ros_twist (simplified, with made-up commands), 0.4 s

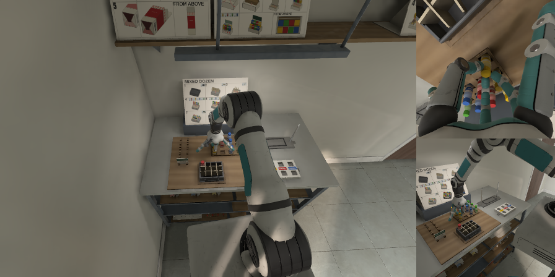R 672 16 85, 0 0 -100, 99 -12 0, 22, tips 0 -19 147, 110 -36 132, 11 15 147, -11 15 147, -111 -36 131. Base. Camera 20 174 961, 63 -11 -77, -17 -99 0

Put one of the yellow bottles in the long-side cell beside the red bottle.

twist: {linear: {x: 0.000, y: 0.000, z: 0.004}, angular: {x: 0.00, y: 0.00, z: 0.00}}
gripper: {position: 0.003}
thumb: {thumb_x: 0.000, thumb_y: 0.004, thumb_z: 0.000}
index: {index_x: 0.000, index_y: 0.000, index_z: 0.000}
middle: {middle_x: -0.002, middle_y: -0.004, middle_z: 0.001}
ring: {ring_x: 0.004, ring_y: -0.006, ring_z: 0.001}
little: {little_x: 0.000, little_y: 0.000, little_z: 0.000}
cmd_vel: {linear: {x: 0.000, y: 0.000}, angular: {z: 0.000}}
